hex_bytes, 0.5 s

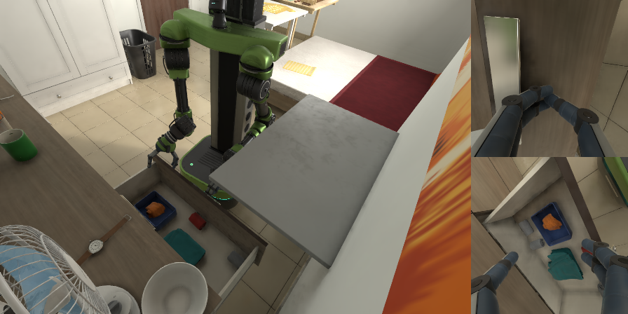R -299 864 734, -25 93 -26, 86 34 38, 98, tips 0 -58 145, 12 57 147, -12 57 147. L -71 1045 691, -58 41 -70, 26 91 32, 0, tips 0 0 143, 12 -3 145, -12 -3 145. Base. Camera 1487, 5 73 68, 100 -7 0

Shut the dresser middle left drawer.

8058008038038107FA3A38008008008008008008008008008058178B88617FD805FFB800800800800800800800800800800800800
